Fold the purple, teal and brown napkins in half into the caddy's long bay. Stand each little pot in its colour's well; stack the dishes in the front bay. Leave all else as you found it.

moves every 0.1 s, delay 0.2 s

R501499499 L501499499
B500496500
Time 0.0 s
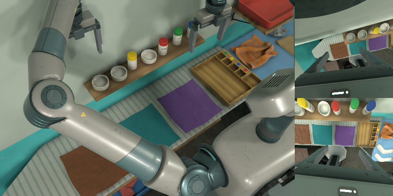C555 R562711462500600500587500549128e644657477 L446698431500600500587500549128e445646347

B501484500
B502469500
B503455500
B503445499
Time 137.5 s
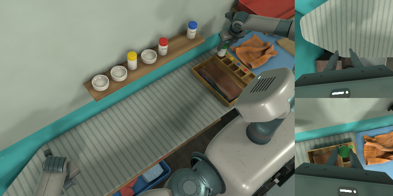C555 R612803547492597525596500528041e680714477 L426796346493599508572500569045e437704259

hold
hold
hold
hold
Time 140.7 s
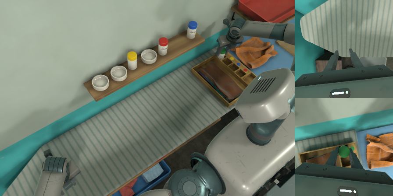C555 R612814548493597525596500528041e677717479 L425796346493599508572500569045e437704259

hold
hold
R501499499500500500519
hold
hold
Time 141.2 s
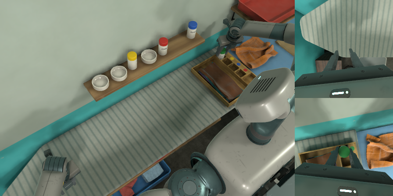C555 R612814548493597525596500528044e677717479 L426796346493599508572500569045e437704259

hold
R500496499
R500493499
R501486500
R501481499
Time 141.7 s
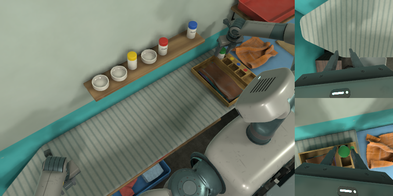C555 R613814548493597524596500528060e677717479 L426796346493599508572500569045e437704259

R502473499
R502468497501499500500
R502463495
R501461491
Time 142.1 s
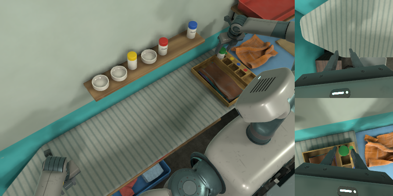C555 R613808548493597525596500528060e678716478 L426796346493599508572500569045e437704259

R497460482500498500500
R493460473500497500503
R488463462499496500500
R483464454500495500500
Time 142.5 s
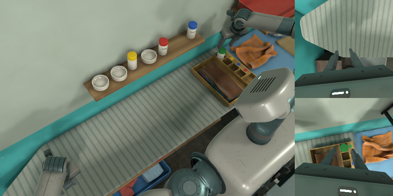C555 R612796544492596525596500529063e682712476 L426796346493599508572500569045e437704259

R477466449499495500500
R473467448500494500500e503490499
R470467451499494500500
R467468455499494500500
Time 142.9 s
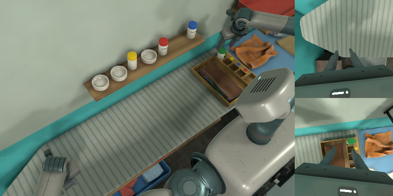C555 R607784530491596525594500534063e687709473 L426796346493599508572500569045e437704259

R465468461499494500500
R464467466499495500500
R463466469500495500500
R462465470500495500500
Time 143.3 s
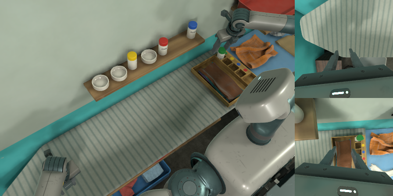C555 R596774517490596524592500540063e685706475 L425796346493599508572500569045e437704259

R461465470500494500500
R461465470499494500500e465487517
R460466470499495500500e462486518
R459466470499495500500e459485518
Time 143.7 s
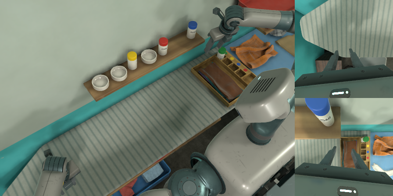C555 R583763507488596524589500545063e677704480 L425796346493599508572500569045e437704259

R459468469500495500500e457486517
R459469469500495500500e455485516
R459472469500495500500e453483514
R458473469
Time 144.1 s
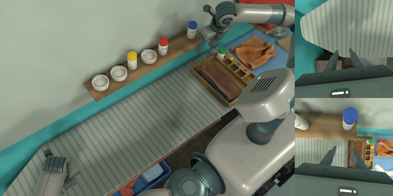C555 R568752497487597523586500551063e661698487 L425796346493599508572500569045e437704259

R458477469500497500500
R457479469500497501500
R455482470500497501500
R452484470500497501500
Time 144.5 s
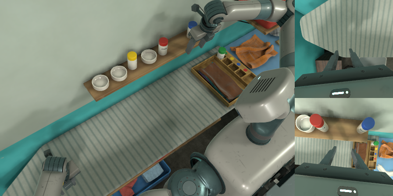C555 R556745488486597522584499554063e650694490 L425796346493599508572500569045e437704259

R448485469
R444485470500498500500
R440486471500498500500e431484496
R438486473500498500500
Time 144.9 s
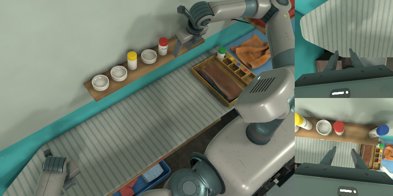C555 R540739479485596522583500556063e632690492 L425796346493599508572500569045e437704259

R438487475500498500500
R440488478500498501500
R443490482
R446491486
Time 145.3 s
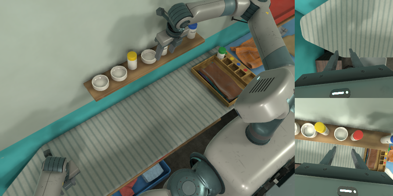C555 R520735471486597522582499558063e609685490 L425796346493599508572500569045e437704259

R451493491500499501500
R457495496
R464502501
R471510506
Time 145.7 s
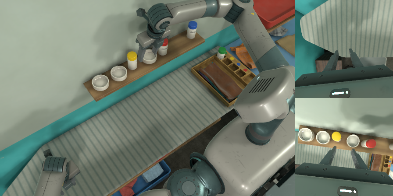C555 R501733467485597521581499559063e588683484 L425796346493599508572500569045e437704259

R477520509
R481527512e488514497
R485529511e490516498
R489526510
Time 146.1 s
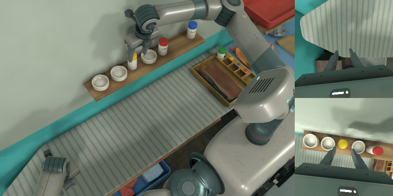C555 R492736468485597521581500559063e582684483 L425796346493599508572500569045e437704259

R493519507
R497513505
R499507503
hold
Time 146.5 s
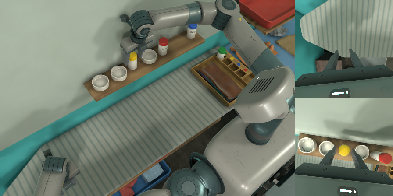C555 R488745472485597521581500559063e580689482 L425796346493599508572500569045e437704259

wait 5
R503499500
hold
hold
hold
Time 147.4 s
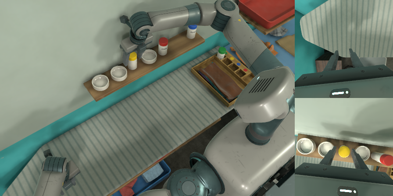C555 R488746472485596521581500559063e580690482 L425796346493599508572500569045e437704259

hold
R502499500500500500496
hold
R502499500500500500496
hold
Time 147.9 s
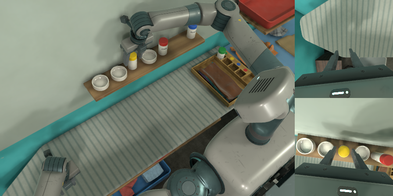C555 R488746472485596521581500559059e580690482 L425796346493599508572500569045e437704259

R501499499500500500496
hold
R501499499500500500496
hold
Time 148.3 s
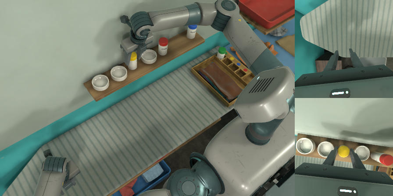C555 R488746472485597521581500559051e580690482 L425796346493599508572500569045e437704259

R502499500500500500496
hold
R502499500500500500496
hold
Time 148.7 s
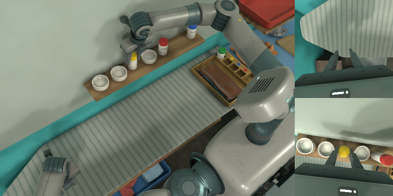C555 R488746472485597521581500559043e580690482 L425796346493599508572500569045e437704259

hold
hold
R502499500500500501496
hold
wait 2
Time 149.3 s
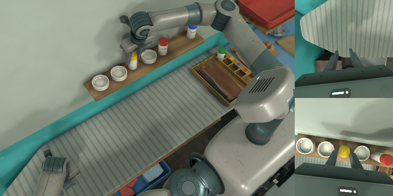C555 R488746472485597521581500559042e580690482 L425796346493599508572500569045e437704259

R502496499
R502493499
R503488497
R505485495
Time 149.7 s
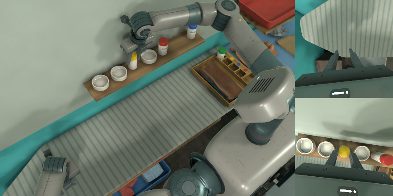C555 R488746472484597521581500559041e580690482 L425796346493599508572500569045e437704259

R509487491
R514491487500500499500
R524496478
R533499471499501500500
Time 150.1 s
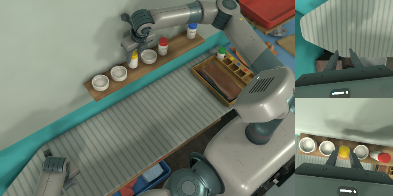C555 R489742471484596521581500559041e580688482 L425796346493599508572500569045e437704259

R542502467499502500500e519499508
R546503468499503500500e521497508
R542504479500503499500e520500508
R535504491500503499500e518503507
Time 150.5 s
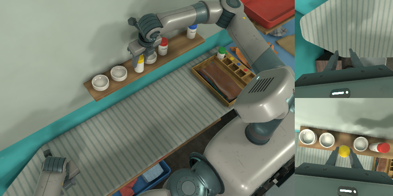C555 R497742463484596521581500558041e585688484 L425796346493599508572500569045e437704259

R530505502500503499500e521504508
R529506510499503500500
R532507515499503500500
R535508518500503500500
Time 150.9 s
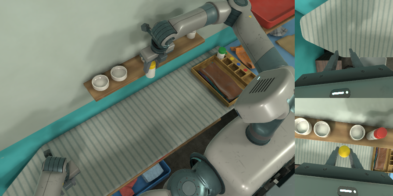C555 R510744459486597522583500555041e594688487 L425796346493599508572500569045e437704259

R538509520500503500500
R540510522500503500500
R542511525500503500500
R544512527500503500500
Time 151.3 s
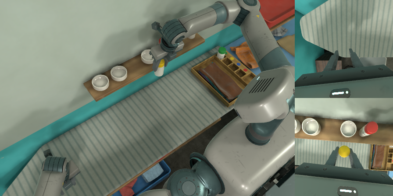C555 R519746464486597522585500553041e603690490 L425796346493599508572500569045e437704259

R546513529500504499500e552508506
R547514530500504499500
R549514531500504499500
R550515532500503500500
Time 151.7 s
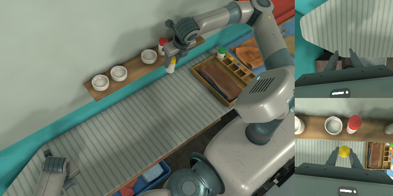C555 R533750472487597522587500550041e618694492 L425796346493599508572500569045e437704259

R550515533500503500500
R550516534501504500500
R550517534
R550517534501504500500
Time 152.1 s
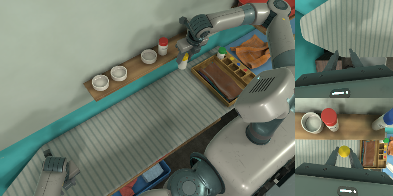C555 R548755482488597523588500547041e637697492 L425796346493599508572500569045e437704259

R549518533500504500500
R548517533500504500500e550508486
R546518532500504500500e546505485
R545518531
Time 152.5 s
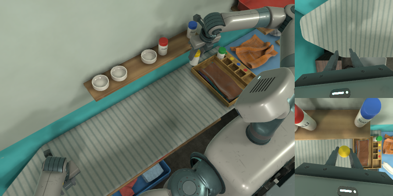C555 R563761493489597523590500543041e655702489 L425796346493599508572500569045e437704259

R543519530500503500500
R541519529501504500500
R540519528501504500500
R539520528501504500500
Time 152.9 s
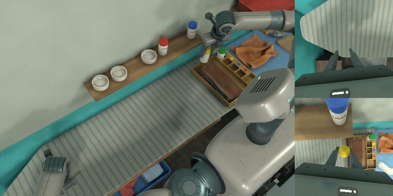C555 R578767503490597523592500540041e670703483 L425796346493599508572500569045e437704259

R538522527500504500500
R537524527500505500500
R537525527500505500500
R537526527500505499500
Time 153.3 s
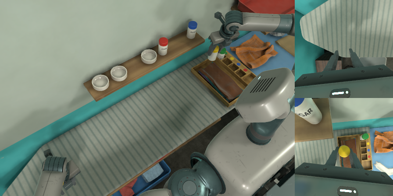C555 R590774512491597524593500536041e680706478 L425796346493599508572500569045e437704259

R536527527501504499500
R535528526501503500500
R534529525501503500500
R533529525
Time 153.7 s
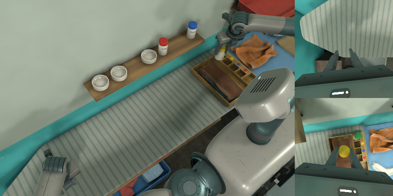C555 R602783521492597524595500531041e686708474 L426796346493599508572500569045e437704259

R530530523
R527529522
R523527519e500502500
R519524517
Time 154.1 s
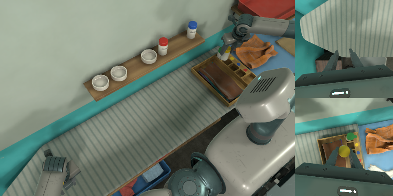C555 R612793529493597525596500528041e689709471 L426796346493599508572500569045e437704259

R515520514
R511517511
R508512507
R505508505
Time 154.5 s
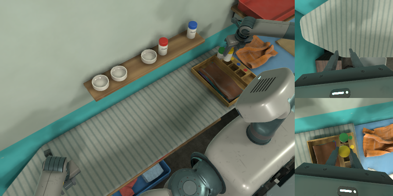C555 R619801535493597525596500528041e689710471 L426796346493599508572500569045e437704259

hold
hold
R501499499
hold
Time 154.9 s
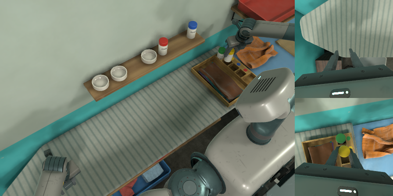C555 R621805538493597525596500528041e689711472 L426796346493599508572500569045e437704259

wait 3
R499498499
hold
hold
R500499498
R500501497
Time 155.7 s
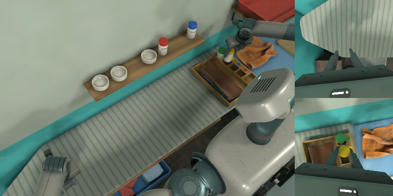C555 R621805537493597525596500528041e689711472 L426796346493599508572500569045e437704259

R500502497
R501502498
R500503499
R501504499
R500505499
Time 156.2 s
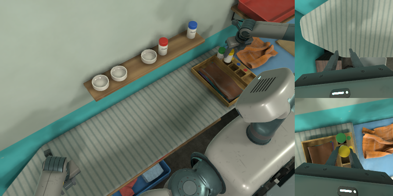C555 R620806537493597525596500528041e689711472 L426796346493599508572500569045e437704259

R500506499
R500506499
R501506499
R501506499
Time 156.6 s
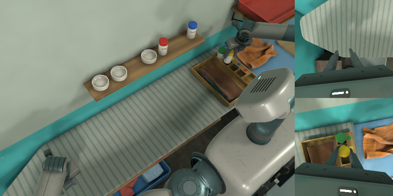C555 R620808537493597525596500528041e689712472 L426796346493599508572500569045e437704259

R500499499
R500496500
hold
hold
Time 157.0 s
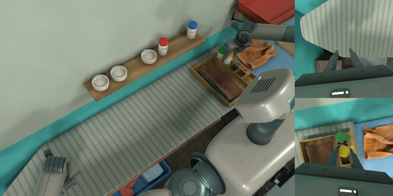C555 R620810537493597525596500528041e688713472 L426796346493599508572500569045e437704259

hold
hold
hold
R501501499
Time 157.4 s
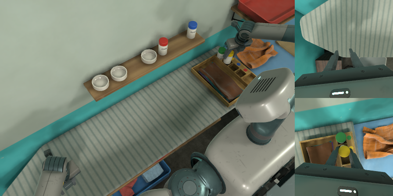C555 R620808537493597525596500528041e688712472 L426796346493599508572500569045e437704259

R501502499
R501502499
R501502499
R501503499
R501504499
R501504499
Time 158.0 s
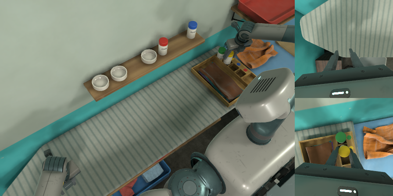C555 R621809537493597525596500528041e688713472 L426796346493599508572500569045e437704259

R500505499
R500505499
R500505499
R501505499
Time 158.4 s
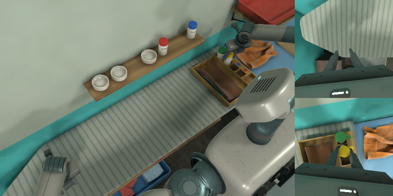C555 R621811537493597525596500528041e688713472 L426796346493599508572500569045e437704259

R501505499
R501505499
R501505499
hold
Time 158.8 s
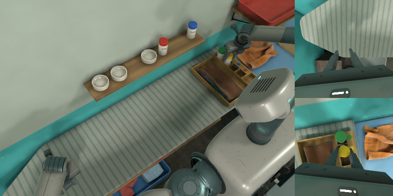C555 R621813537493597525596500528041e687714472 L426796346493599508572500569045e437704259

R500502499
R500499499
hold
hold
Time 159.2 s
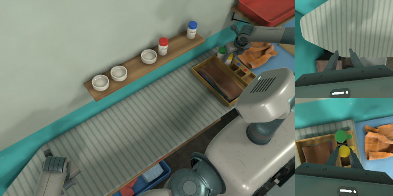C555 R621814537493596525596500528041e687714472 L426796346493599508572500569045e437704259

hold
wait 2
R500499499500500500516
hold
hold
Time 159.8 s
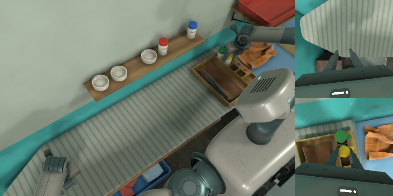C555 R621814537493597525596499528041e687714472 L426796346493599508572500569045e437704259

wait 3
R501496500
R502493500500500501500
R502487500
R502481499
